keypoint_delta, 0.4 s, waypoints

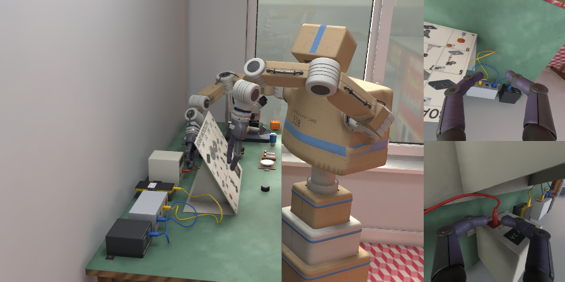R -87 737 1793, -7 73 -68, -11 -69 -72, 21, tips 0 -19 130, 0 19 131. L 69 554 1392, -17 98 -3, 15 0 -99, 40, tips 0 28 146, 0 -28 147. Base. Camera 785, 0 33 95, 100 -1 0

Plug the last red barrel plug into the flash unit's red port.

R499438562507518532508521518t500500500i500500500 L500500500501500495500500504t500500500i500500500 B500500500
